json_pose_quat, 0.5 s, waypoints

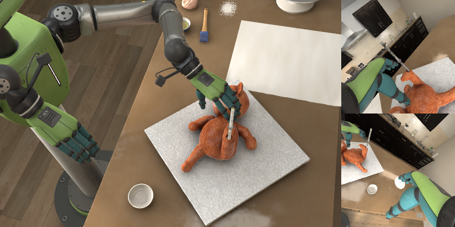R 445 -128 421, 0 0 -100, 100 8 0, 96, tips 15 -12 123, 21 106 124, 4 106 125, -13 107 122, -28 104 102. L 653 214 249, 34 -5 -94, -93 15 -34, 96, tips 15 12 123, 21 -105 125, 4 -106 125, -12 -107 121, -28 -104 102. Camera 917 -314 1183, -35 41 -84, 83 55 -8
{"right": {"position": [0.445, -0.128, 0.421], "rotation": [0.000, -0.677, -0.736, -0.001], "gripper": 0.096, "thumb": [0.015, -0.012, 0.123], "index": [0.021, 0.106, 0.124], "middle": [0.004, 0.106, 0.125], "ring": [-0.013, 0.107, 0.122], "little": [-0.028, 0.104, 0.102]}, "left": {"position": [0.653, 0.214, 0.249], "rotation": [0.113, -0.637, 0.751, -0.131], "gripper": 0.096, "thumb": [0.015, 0.012, 0.123], "index": [0.021, -0.105, 0.125], "middle": [0.004, -0.106, 0.125], "ring": [-0.012, -0.107, 0.121], "little": [-0.028, -0.104, 0.102]}}

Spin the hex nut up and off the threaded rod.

{"right": {"position": [0.444, -0.128, 0.422]}, "left": {"position": [0.652, 0.208, 0.249], "index": [0.021, -0.105, 0.124], "middle": [0.004, -0.107, 0.125], "ring": [-0.013, -0.107, 0.122]}}
